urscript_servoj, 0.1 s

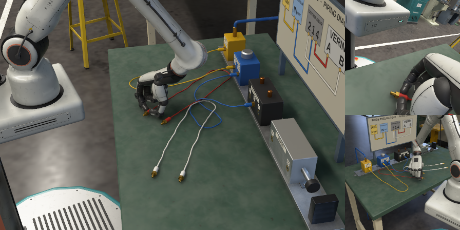R joints 29 33 110 -7 87 -169, 393 -141 848, -20 -5 -98, -30 95 1, 0, tips 24 51 154, 26 79 156, 9 62 93, -14 58 82, -30 58 75. Torso joints 538. Base. Camera -57 -1378 1778, 32 75 -58, 91 -42 -4
servoj([0.5113, 0.5823, 1.9112, -0.1265, 1.5202, -2.9520])
rq_move(255)
set_thumb([0.024, 0.051, 0.154])
set_index([0.026, 0.079, 0.156])
set_middle([0.009, 0.062, 0.093])
set_ring([-0.014, 0.058, 0.082])
set_little([-0.030, 0.058, 0.075])
set_torso([0.538])
set_base([0.000, 0.000, 0.0000])

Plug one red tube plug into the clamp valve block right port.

servoj([0.5159, 0.5344, 1.9201, -0.1278, 1.5408, -2.9241])
set_thumb([0.025, 0.060, 0.150])
set_index([0.027, 0.071, 0.152])
set_middle([0.009, 0.062, 0.090])
set_ring([-0.015, 0.059, 0.080])
set_little([-0.030, 0.059, 0.073])
set_base([0.000, 0.000, 0.0001])
